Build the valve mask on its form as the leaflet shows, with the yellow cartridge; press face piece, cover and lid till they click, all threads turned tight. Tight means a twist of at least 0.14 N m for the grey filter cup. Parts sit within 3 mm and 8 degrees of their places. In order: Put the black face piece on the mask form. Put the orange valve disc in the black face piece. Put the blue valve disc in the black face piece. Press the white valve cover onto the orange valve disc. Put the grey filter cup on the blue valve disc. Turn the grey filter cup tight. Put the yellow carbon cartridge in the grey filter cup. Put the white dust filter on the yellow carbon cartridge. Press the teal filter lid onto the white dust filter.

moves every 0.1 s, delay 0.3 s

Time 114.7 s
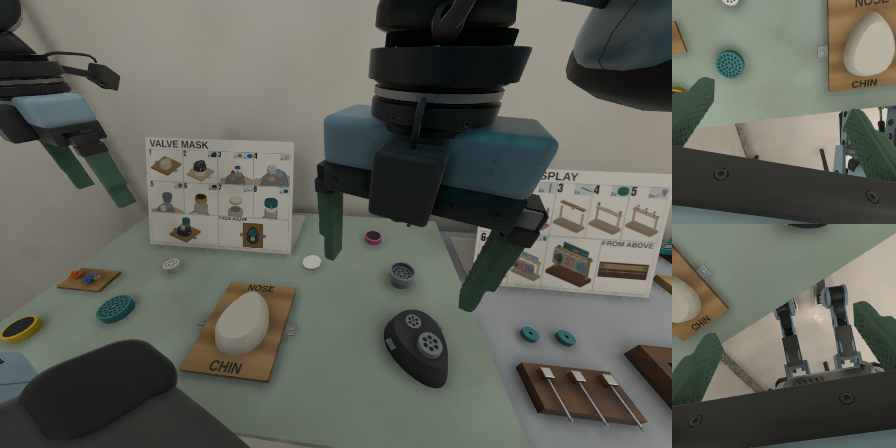C536 R516540282500600501590500456110e583506251 L416543322501600500589499455110e370506262

hold
R505500503
R511499508
R520498514
R528497518
R536495523
R540494526e513502494
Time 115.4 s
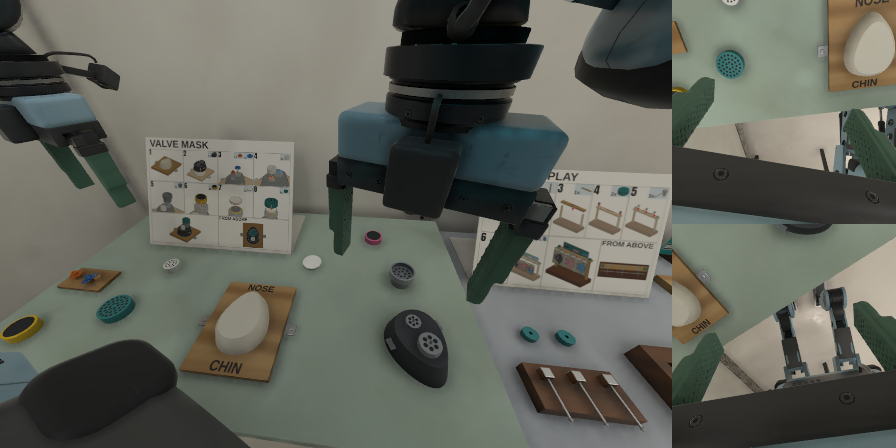C536 R519539284500600501590500456110e584506250 L416543322501600500589499455110e370506262

R542494527e511494490
R542494528e507494492
R542494528e505500497
R542495528500500499500e502503501
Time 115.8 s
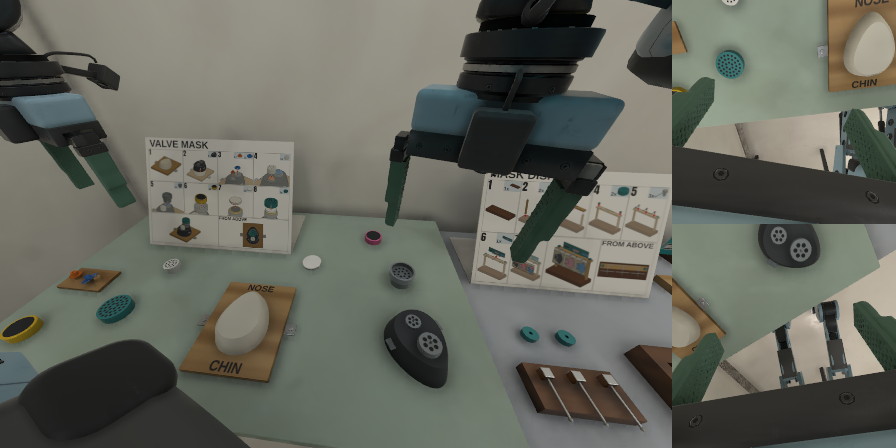C536 R534537294500600500590501456110e590508249 L416543322501600500589499455110e370506262

R542495528
R542497527
R539499525
R534500523
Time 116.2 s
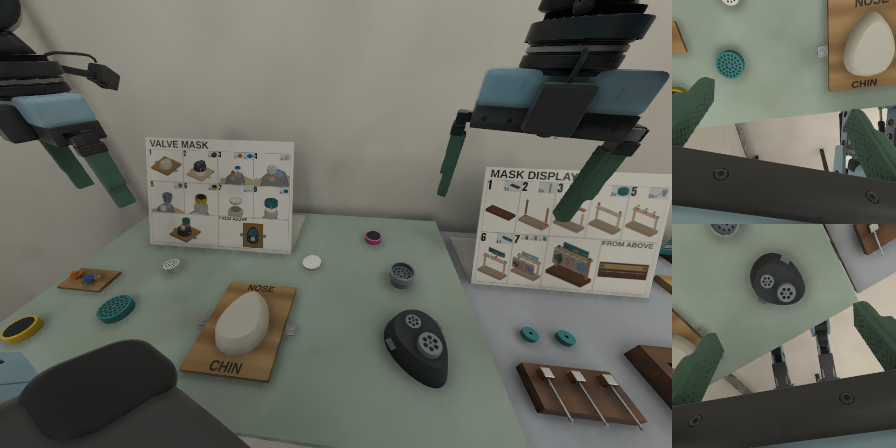C536 R552535306500600500590500456110e592508247 L416543322501600500589499455110e370506262

R527501519
R519502513
R510502507
R504501503
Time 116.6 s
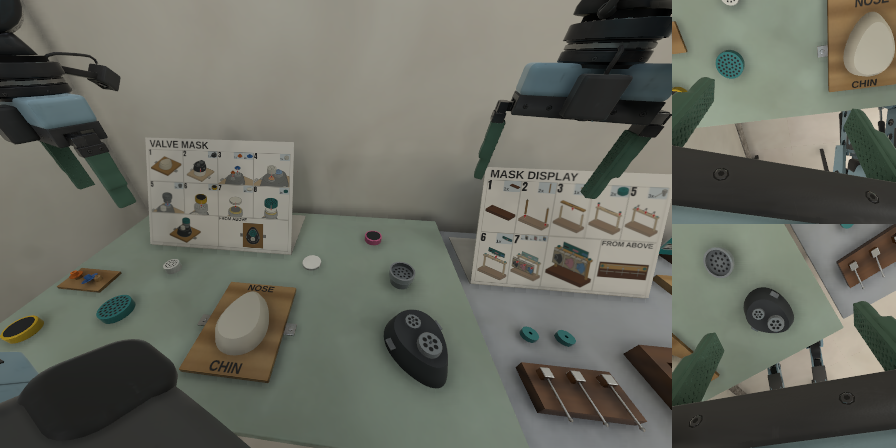C536 R568534317499600500590500456110e590510249 L416543322501600500589499455110e370506262

hold
hold
hold
hold
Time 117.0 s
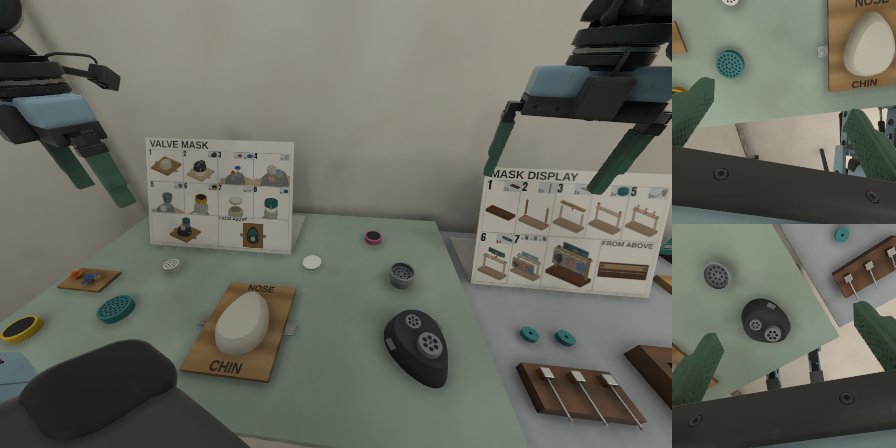C536 R573535320500600500590500456110e588510251 L416543322501600500589499455110e370506262

L500502500500500499500
L500504501500501498500
L500507502499502497500
L501510503499503496500
L502513504499504495500e494518508
L504515505498505494500e493522510
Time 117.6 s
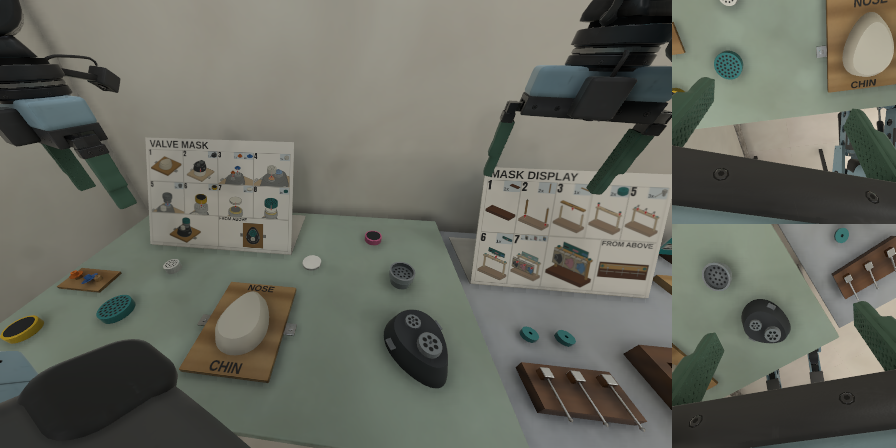C536 R572535320500600500590500456110e588510251 L416544323502600500589498455110e369507263

L505518505498506494500e494525512
L508521506498508493500e494527513
L512523506498509492500e496530516
L516523507498510491500e498531518
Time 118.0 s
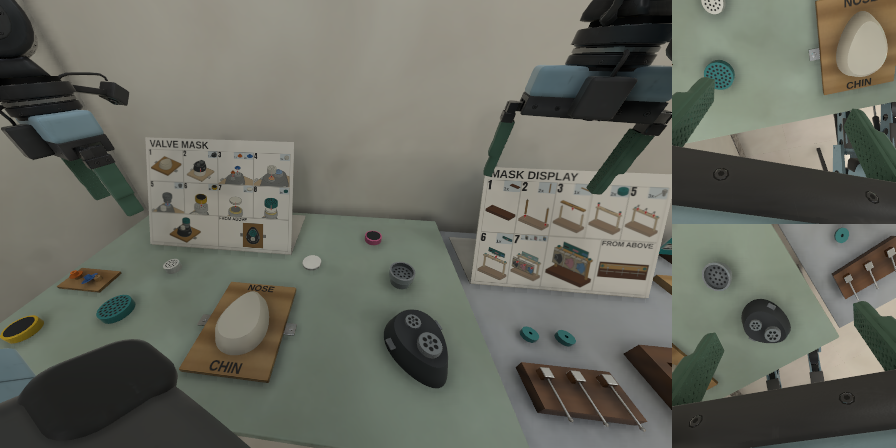C536 R572535320500600500590500456110e588510251 L417549324510600498586490450110e367514266

L521525507498511491500e500534520
L526525507499513490500e504534523
L531525506499515490500e507536525
L536523505499516491500e512535528
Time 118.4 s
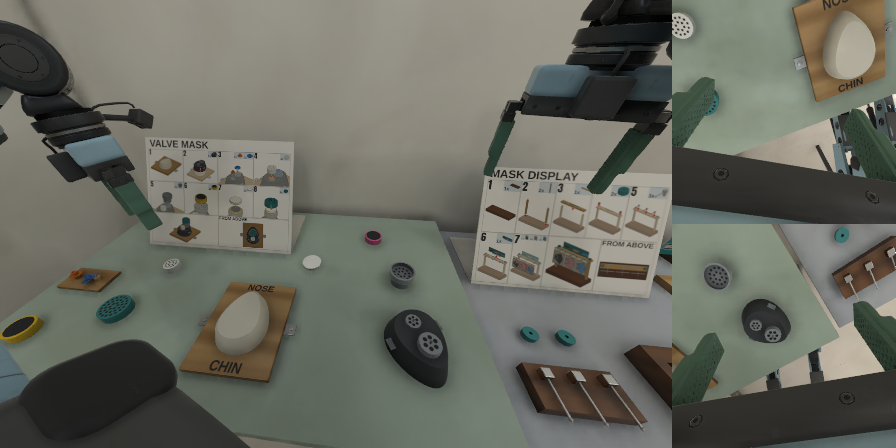C536 R572534320500600500590500456110e588510251 L422559327521598493577479439110e365527272

L541522504500516491500e517534531
L546520503500516492500e520532531
L550518501500517492500e525528532
L554513499501519493500e531524534
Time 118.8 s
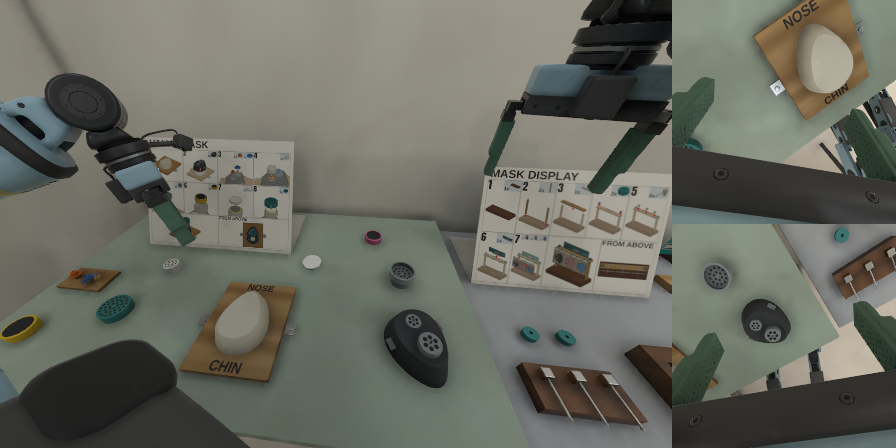C536 R572534320500600500590500456110e588510251 L435569329532594486558469425110e368542283

L556511496502520494500e534520533
L558508492503520495500e538516532
L558506488504520496500e542512531
L558503485505521496500e544506529
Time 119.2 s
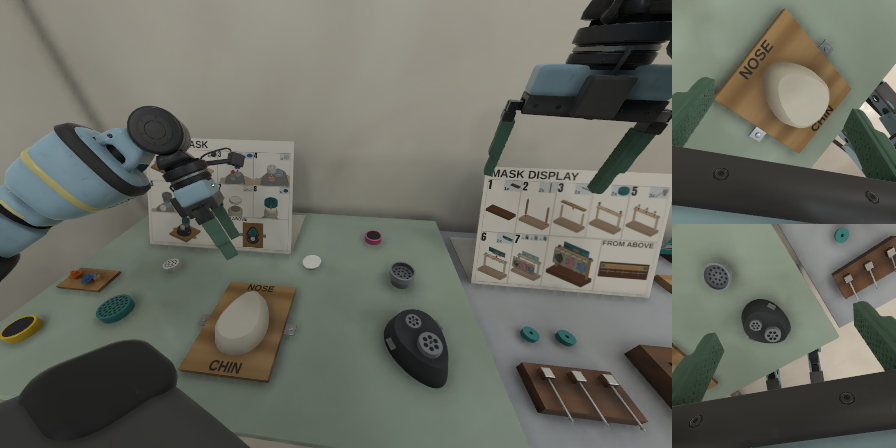C536 R572534320500600500590500456110e588510251 L456577330537590477533464413110e379555297

L556500482506521497500e545502526
L553498480507521498500e548497524
L550498477508521499500e547494520
L547498476509520500500e547490517
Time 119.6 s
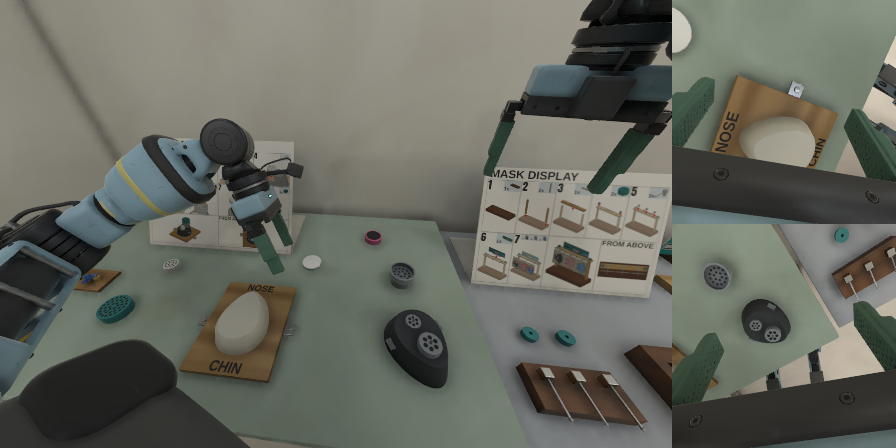C536 R572534320500600500590500456110e588510251 L481579325535589470502468405110e397560311

L543497475509519500500e547486514
L539498475509518501500e544486510
L535498475509517501500e542484507
L531498476509516502500e540483504
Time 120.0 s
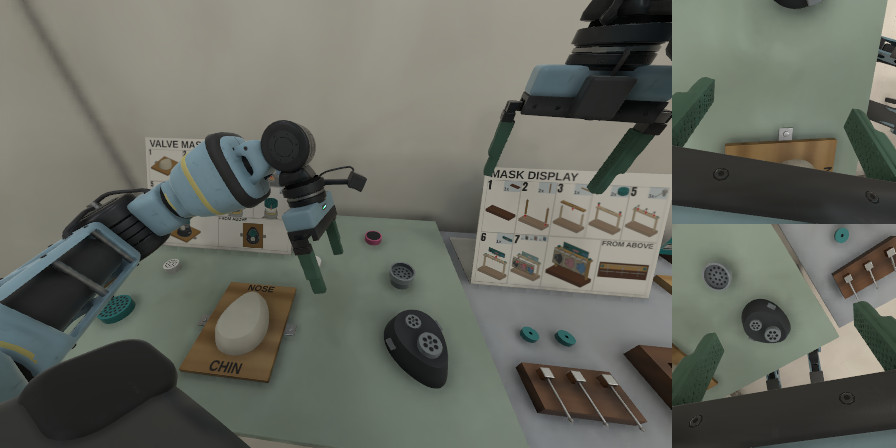C536 R572534320500600500590500456110e588510251 L503579315526592471472479406110e418557321

L526500478509515502500e536484502
L522499481508512502500e531483500
L518502485507507503500e526486499
L516501490507503503500e523487498
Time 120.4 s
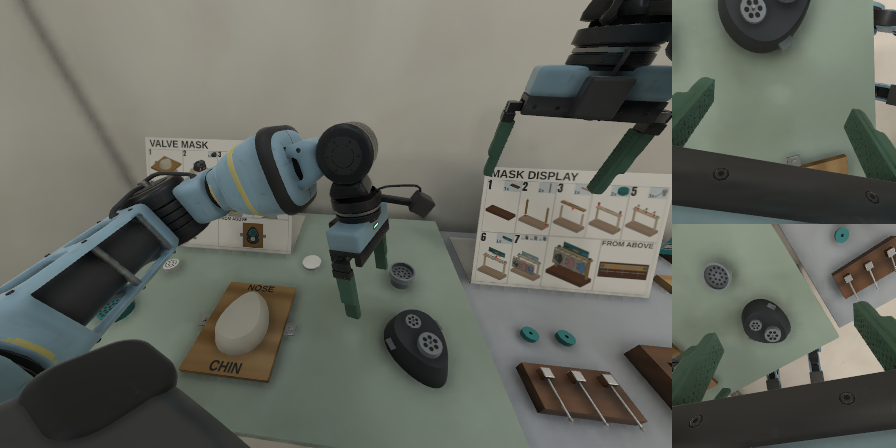C536 R572535320500600500590500456110e588510251 L519578305517596478449490415110e436551324

L513503493506501504500e522488497
L510502495506500503500e517489497
L507501496504500502500e511493498
L504500497503500501500e508494498
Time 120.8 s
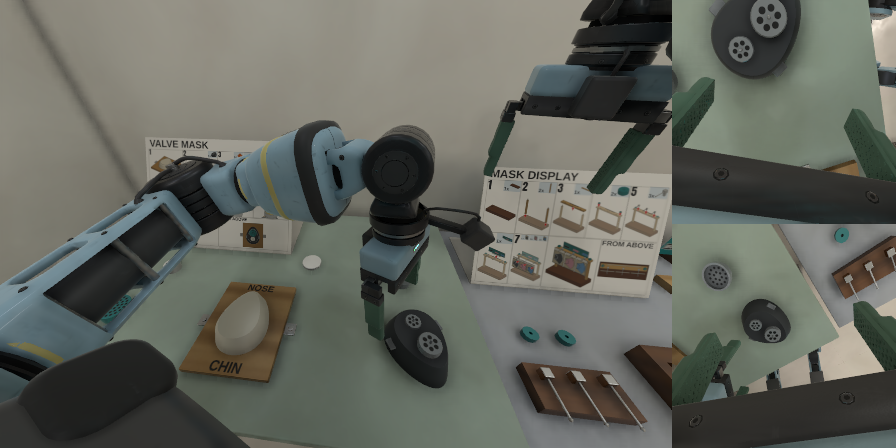C536 R572534320500600500590500456110e588510251 L527578298511599488439497421110e449544324

L502501499
L501500499
R500501500
hold
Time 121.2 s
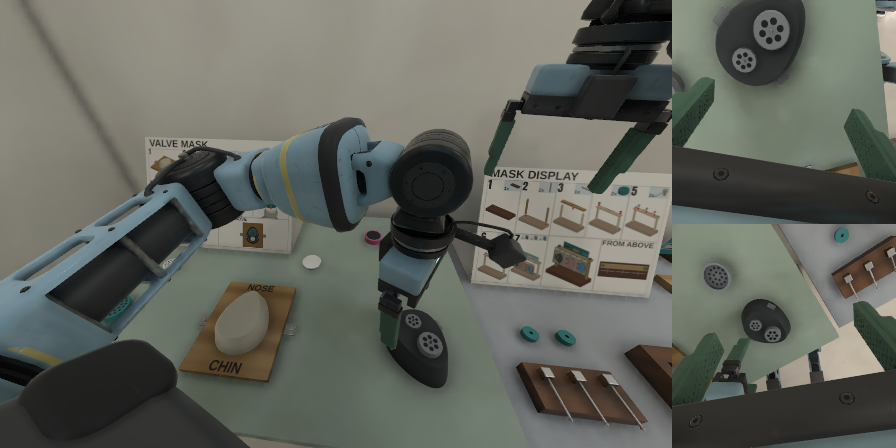C536 R572534320500600500590500456110e588510251 L531579296507600495438500421110e454540323

hold
L504504500500500501460
L510510500501501501460
L516516499502503502460
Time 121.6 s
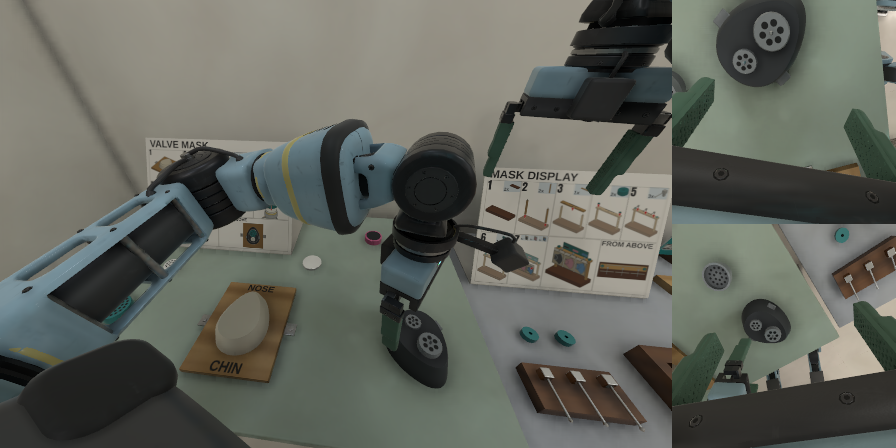C536 R572535320500600500590500456110e588510251 L531579296507600495438500421110e455540323

L519519498503504503469
L520521498503504504500
L519520498502504503500
L514516499501503502500
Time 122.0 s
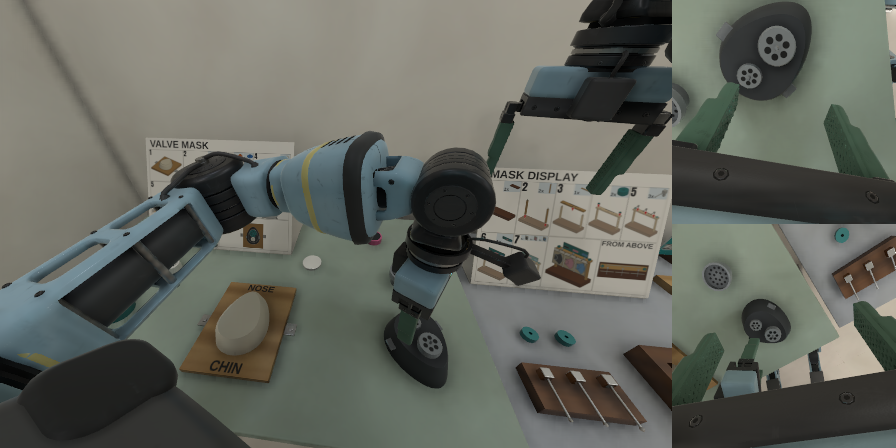C536 R572535320500600500590500456110e588510251 L536584296504600497436500423065e459542322

L509511500501502501500
L504506500
hold
hold
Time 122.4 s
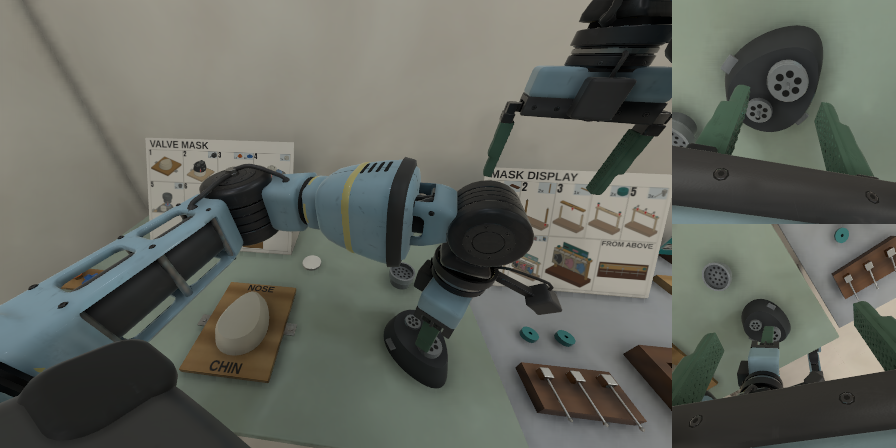C536 R572535320500600500590500456110e588510251 L543592295500600499432499426056e468545319

L500506498
L500513496
L499516496
L499515497
